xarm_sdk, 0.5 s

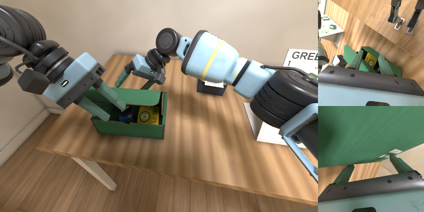R 591 107 972, -7 66 -75, -46 65 61, 104. L 405 114 1054, -11 -60 -80, -16 80 -58, 45. Base. Head 1 47. Camera 196 0 1298, 68 1 -74, 1 -100 0
right.set_servo_cartesian([591.0, 107.0, 972.5, 140.6, 15.1, -156.8])
right.set_gripper_position(806)
left.set_servo_cartesian([405.3, 113.5, 1054.0, -144.1, -10.5, -175.9])
left.set_gripper_position(349)
base.move(0.0, 0.0, 0.0)
head.move(0.6, 47.5)

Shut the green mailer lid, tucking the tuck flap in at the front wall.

right.set_servo_cartesian([584.3, 110.2, 969.2, 141.3, 14.6, -154.7])
right.set_gripper_position(795)
left.set_servo_cartesian([423.7, 115.0, 996.5, -143.4, 1.2, -173.7])
left.set_gripper_position(345)
base.move(0.2, -0.2, 0.0)
head.move(0.7, 47.5)
